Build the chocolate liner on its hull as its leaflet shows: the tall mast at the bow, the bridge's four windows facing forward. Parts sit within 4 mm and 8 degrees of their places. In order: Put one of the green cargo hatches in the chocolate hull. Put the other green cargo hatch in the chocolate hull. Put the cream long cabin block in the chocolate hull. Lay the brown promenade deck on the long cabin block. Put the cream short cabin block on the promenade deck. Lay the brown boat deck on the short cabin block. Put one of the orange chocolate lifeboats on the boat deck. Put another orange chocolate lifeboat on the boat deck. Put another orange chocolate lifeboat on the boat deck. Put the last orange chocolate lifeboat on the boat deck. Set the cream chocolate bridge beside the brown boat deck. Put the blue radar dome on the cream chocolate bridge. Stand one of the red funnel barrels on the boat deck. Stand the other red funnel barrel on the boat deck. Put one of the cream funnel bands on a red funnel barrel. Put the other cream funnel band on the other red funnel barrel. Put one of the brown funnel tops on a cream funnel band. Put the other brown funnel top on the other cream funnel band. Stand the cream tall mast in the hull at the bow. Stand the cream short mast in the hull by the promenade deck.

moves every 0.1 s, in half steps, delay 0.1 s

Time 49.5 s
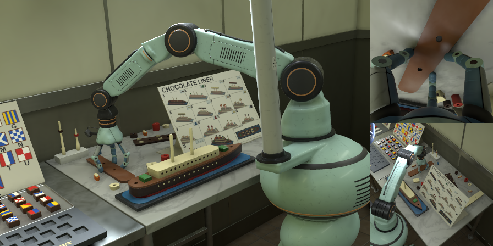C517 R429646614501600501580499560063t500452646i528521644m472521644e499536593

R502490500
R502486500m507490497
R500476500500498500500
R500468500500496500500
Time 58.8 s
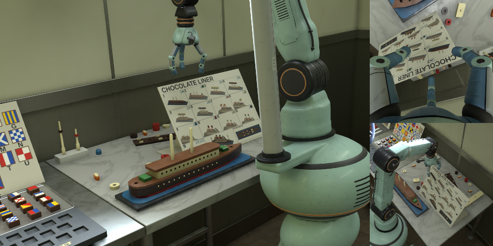C517 R499567641495600503404495526092t500445647i546527646m454527646e563477584

R512512616501472496500
R514520616501470496500
R514528616502470499500
R512536614502470499500
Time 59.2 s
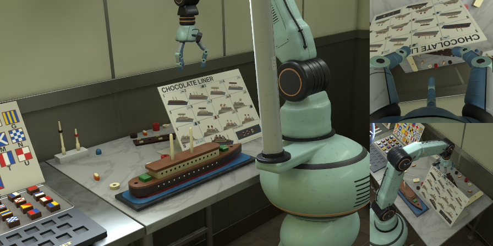C517 R502569667497600501400497503092t500445647i546527646m454527646e555484599

R513542612503472497500
R511552609502472499500
R512562606502472499500
R512570599502472499500
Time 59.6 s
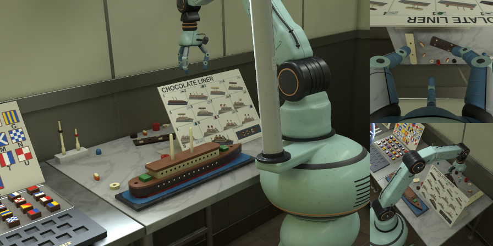C517 R505579694498600501402499478092t500445647i546527646m454527646e549500622

R511578591500474498500
R509588584500476498500
R508596578502476499500
R507602567502476500500
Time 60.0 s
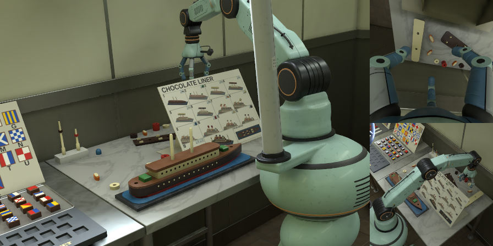C517 R507594711500600500408500462092t500445647i546527646m454527646e546515634

R507610557502478500500
R506614545502480500500
R503612531502484500500
R501596521502488499500
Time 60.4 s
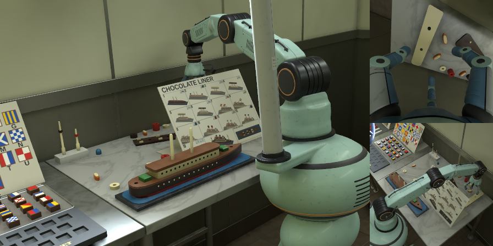C517 R509619724500600500416500445092t500445647i546527646m454527646e544542646

R501578513502490499500
R501556506502492500500
R501544502
R500530502500498500500
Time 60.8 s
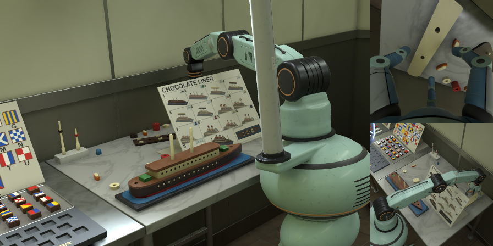C517 R509634726500600500421500439092t500445647i546527646m454527646e543552648

R500514500
hold
R500500500
hold
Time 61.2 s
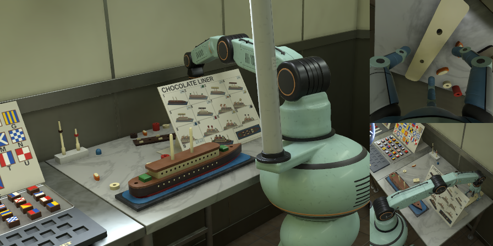C517 R509637726500600500421500439092t500445647i546527646m454527646e543554649

hold
hold
R502504499t500504500i496497500m504497500
R506506499
R506506499t500504500i496497500m504497500
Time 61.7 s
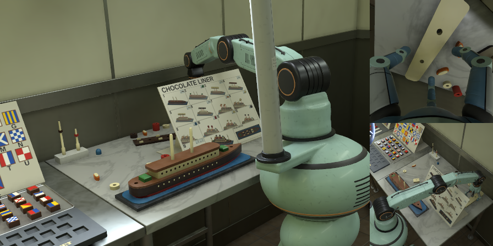C517 R509638726501600500421500439089t500447647i545526646m455526646e544554649

R504508499t500504500i496497500m504497500
R502514500t500505500i496498500m504498500
R502518500
R500522500i496498500m504498500
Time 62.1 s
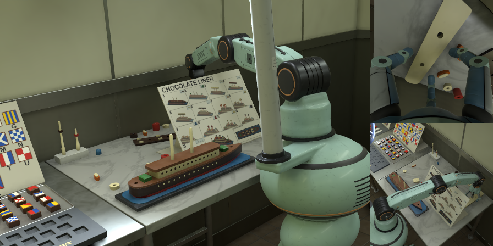C517 R510640726500600500421500439079t500452647i541523646m459523646e544554649

R500522500t500509498i488493498m512493498
R500516500t500501500i500500501m501500500
R500510500i502501500m498501500
hold
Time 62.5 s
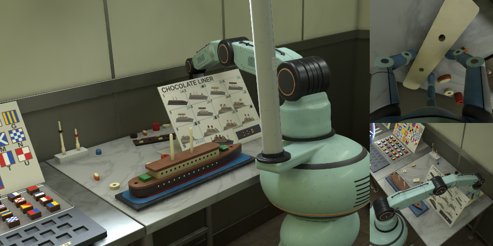C517 R510644726501600500421500439063t500458646i533519646m467519646e544557649

hold
hold
hold
Rt500511500i493496500m507496500
hold
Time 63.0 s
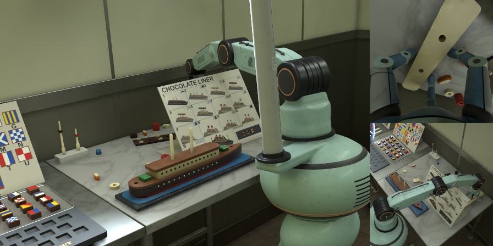C517 R510645726500600500421500439071t500456647i538522646m462522646e544557649

Rt500511500i493496500m507496500
Rt500511499i493496500m507496500
Rt500512499i494495500m506495500
Rt500512499i494494500m505494500
Ri495491500m505492500
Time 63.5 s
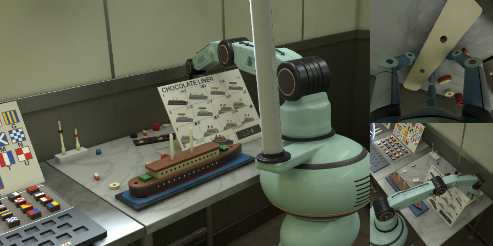C517 R510645726501600500421501439059t500463649i532520648m468520647e544557649

Ri494489498m506490499
Ri493487497m506488498
hold
hold
hold
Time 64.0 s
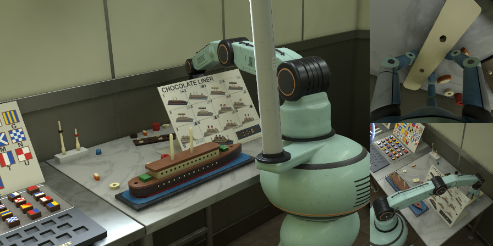C517 R510644726501600500421501439058t500462649i531519648m468519648e544557649

R500486500500502500500
R500466500500506500500
R500438498500512502500
R499414494500518502500
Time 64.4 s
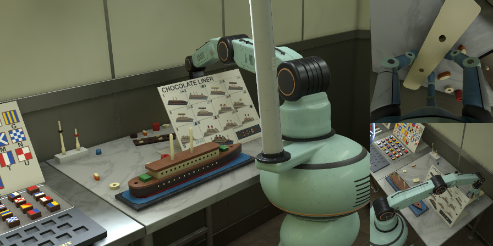C517 R510638726500600500418500443058t500461649i531518648m468518648e544551649

R497396485500528500500
R495392476500534498500
R491390469498538500500
R488394462498542500500
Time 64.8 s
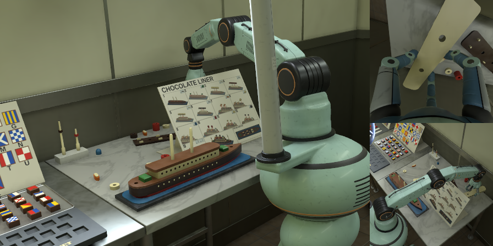C517 R509615721500600500406500465058t500461649i531518648m468518648e544533643

R486402456498544500500
R482404446498546500500
R475410439498548500500
R474420436499548498500
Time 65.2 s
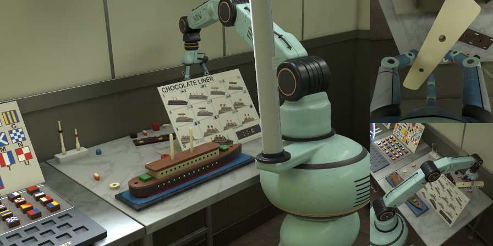C517 R505594710500600500400500499058t500461649i531518647m468518648e545516634

R469426429499548498500
R466430424498548500500
R465436420500548500500
R464444416498546500500
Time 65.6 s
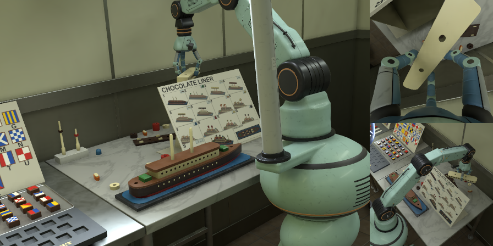C517 R498579694500600500407500535058t500461649i531518647m468518648e545502621

R464448409498544500500
R463454405499544498500
R466460400499540498500
R469466394498536500500
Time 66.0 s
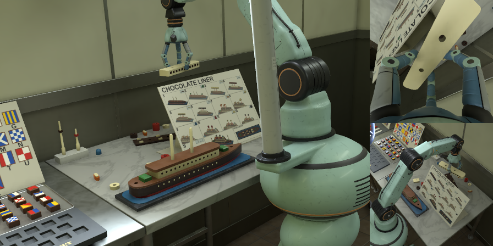C517 R490570676501600500421501561058t500461649i531518647m468518648e545494611

R477472390498532500500
R482480383498524500500
R488488378498514500500
R494496375
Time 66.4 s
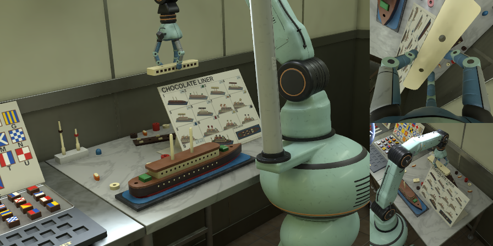C517 R485565647501600500436501577058t500461649i531518647m468518648e551483593

R500504377496500499500
R505512376
R508524379
R510536379
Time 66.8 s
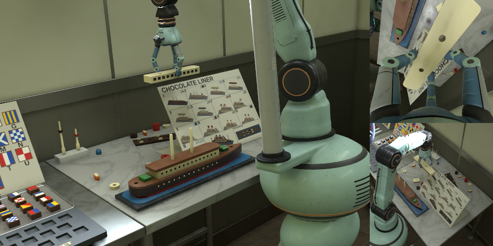C517 R486567623501600499437502577058t500461649i531518647m468518648e557478584

R509548385
R507560393
R503574410
R500584430
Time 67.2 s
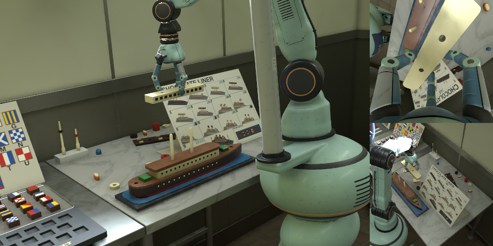C517 R487579599502600499437501577058t500461649i531518647m468518648e561476577

R498578454496500499500
R498566475
R498548489
R499532496
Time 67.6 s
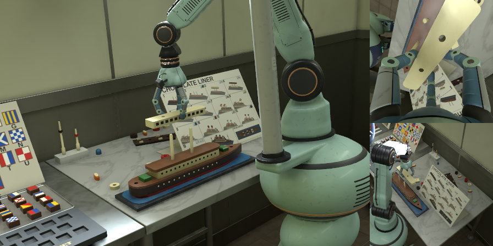C517 R487596590502600498437503577058t500461649i531518647m468518648e553478577

R500514500
hold
R502498500
hold
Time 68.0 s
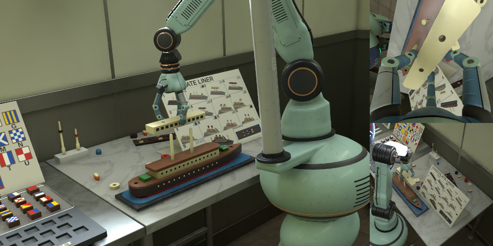C517 R487598590502600498436503577058t500461649i531518647m468518648e552479578

hold
hold
R503498495
R507500487499500498500
R513500480
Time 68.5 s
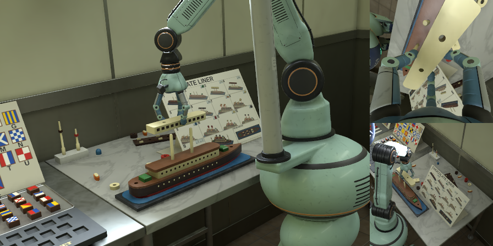C517 R488598588503600497437504577058t500461649i531518647m468518648e552479577

R518500476497500497500
R518500476497500497500
R517502479497500497500
R512502484497498497500
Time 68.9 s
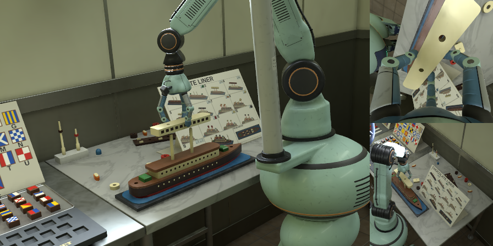C517 R491598584504600496437506577058t500461649i531518647m468518648e553478576

R507502489
R501504496
R500506500
R500506500
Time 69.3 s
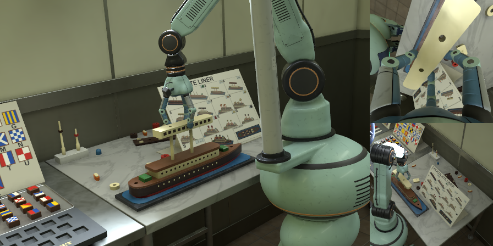C517 R493600582505600495436507577058t500461649i531518647m468518648e553478576

R500506500
R500506500
R500506500
hold
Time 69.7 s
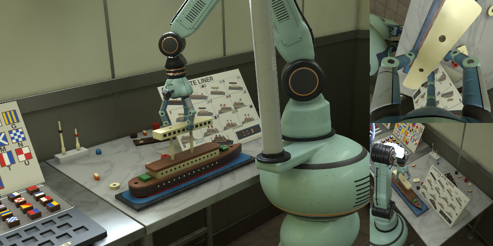C517 R493601582505600494436508577058t500461649i531518647m468518648e552478576

hold
hold
R502506500
R502516500
R500524500
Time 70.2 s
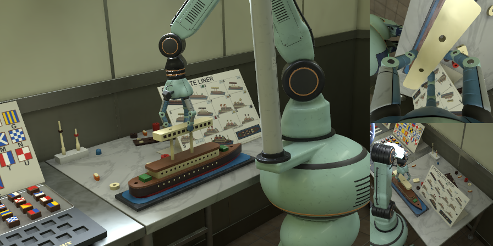C517 R493602582505600495436507577058t500461649i531518647m468518648e552479576

R500532500
R500542500
R500548500
R500546500
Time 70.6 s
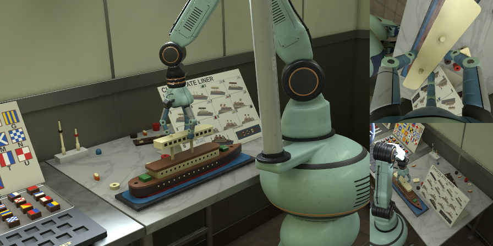C517 R493610582505600494436508577058t500461649i531518647m468518648e546481578

R500538500
R500530500
R502522500
R502514500
